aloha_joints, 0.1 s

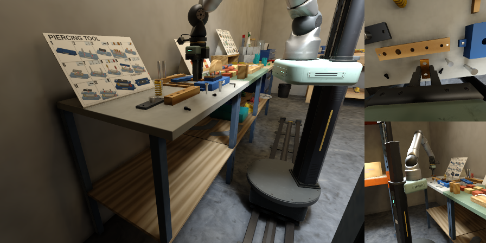R joints -37 42 -10 97 11 42 46, 514 273 907, 0 1 -100, -41 -91 -1, 21. Torso joints 565. Base. Camera 429 1035 1020, 18 -91 -38, -98 -19 -3
[-0.653, 0.730, -0.180, 1.698, 0.188, 0.725, 0.802, 0.19, 0.565, 0.000, 0.000, 0.000]

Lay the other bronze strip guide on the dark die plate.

[-0.586, 0.645, -0.190, 1.850, 0.183, 0.660, 0.707, 0.14, 0.565, 0.000, 0.000, 0.000]
